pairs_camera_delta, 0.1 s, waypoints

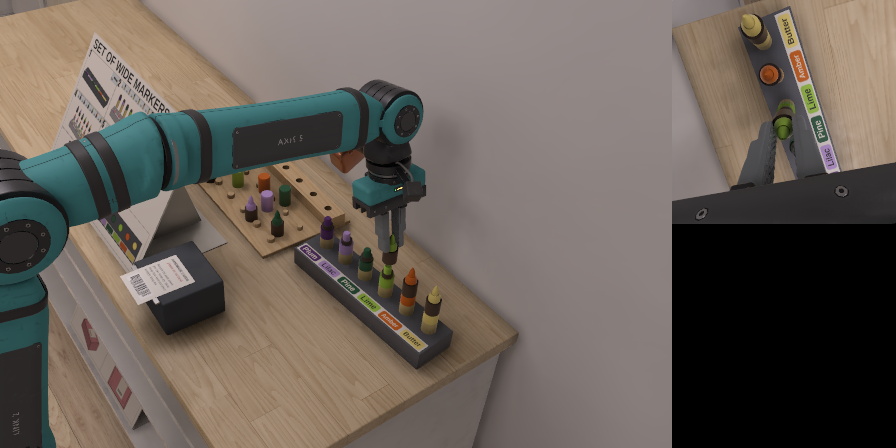R 89 28 1225, 6 86 51, -83 33 -45, 17. Base. Camera 971, 5 -76 -65

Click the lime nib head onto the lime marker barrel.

position x=-2 y=+20 z=+18 grip=-17 | base forward=+0 left=+0 turn_left=+0.0
